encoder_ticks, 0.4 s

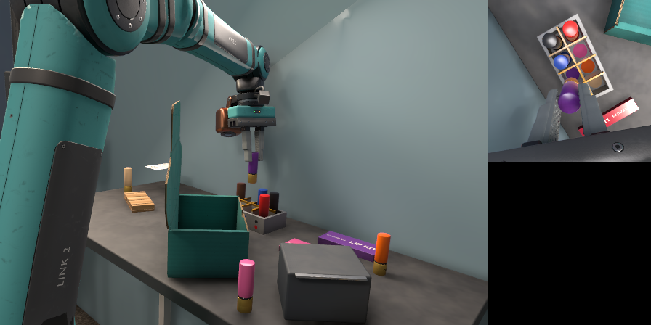R joints -20 10 88 -9 88 -52, 710 197 159, -6 -19 -98, -95 30 0, 21. Base. Camera -28 -395 329, 75 63 -19, 65 -76 6
1823,2166,3049,1947,3055,1457,21,0,0,2048

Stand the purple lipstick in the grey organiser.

1824,2170,3097,1947,3003,1464,17,0,0,2048
